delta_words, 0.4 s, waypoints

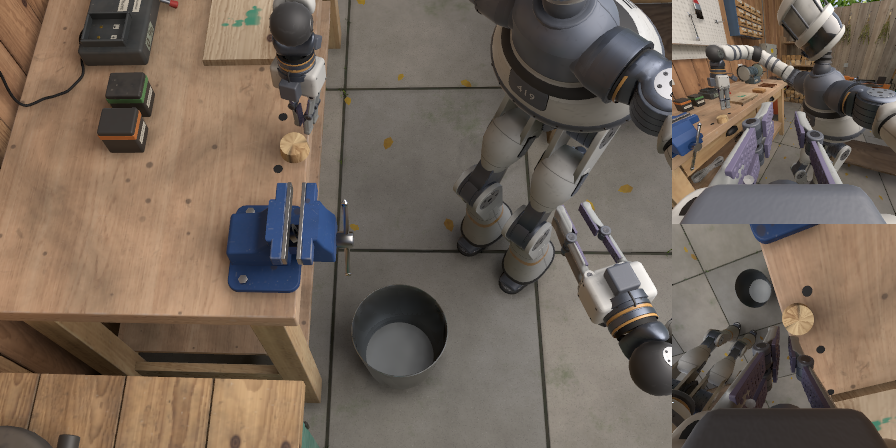R -150 1109 761, -3 100 -9, -94 0 35, 11. L 262 954 459, -30 6 95, 96 1 30, 27. Camera 2064, -7 90 44, 100 8 0

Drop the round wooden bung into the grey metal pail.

R left 27 down 17 near 3 tipaway 1 open 70 L right 0
